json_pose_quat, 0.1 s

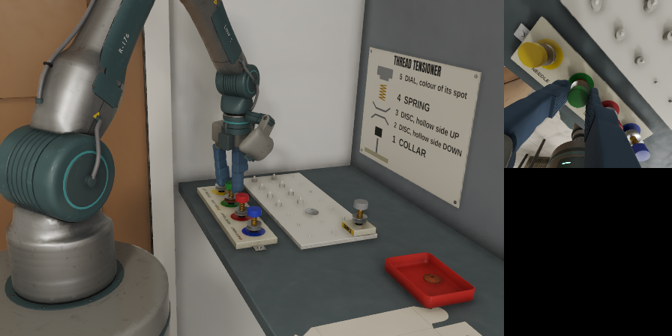R 531 -83 61, 0 0 -100, -35 -93 0, 28. Base. Camera -550 -507 517, 89 32 -33, 34 -94 2
{"arm": {"position": [0.531, -0.083, 0.061], "rotation": [0.000, -0.984, 0.180, 0.002], "gripper": 0.028}, "base": [0.000, 0.000, 0.000]}

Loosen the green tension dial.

{"arm": {"position": [0.531, -0.082, 0.060], "rotation": [-0.002, -0.983, 0.181, 0.002], "gripper": 0.000}}
